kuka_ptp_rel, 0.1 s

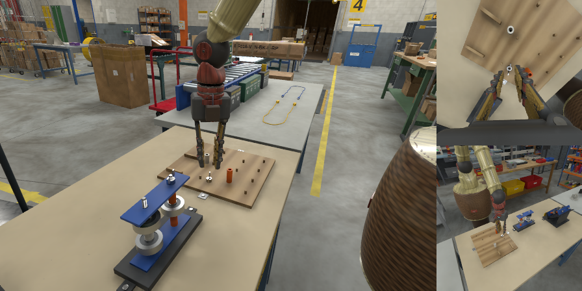R joints -24 25 36 87 0 32 -122, 554 235 72, 1 0 -100, -56 -83 -1, 27. Torso joints 329. Base. Camera 145 611 396, 63 -63 -45, -70 -72 3

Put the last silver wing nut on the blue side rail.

PTP_REL {A1 0.05, A2 0.53, A3 0.15, A4 -0.29, A5 0.00, A6 -0.40, A7 -0.05}
